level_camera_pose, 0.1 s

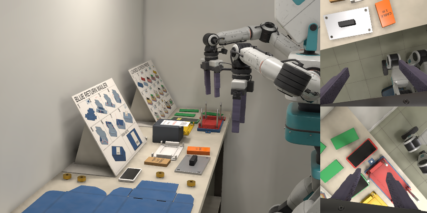R 260 416 2130, 8 100 3, 46 -1 -89, 65. L 286 414 1547, 0 100 0, 31 0 95, 128. Base. Camera 561, 0 22 97, 100 -1 0
R565604783508600503546499411065 L571603637500600500531500595128 B500500500

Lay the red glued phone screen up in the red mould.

R566604791511599502515500401065
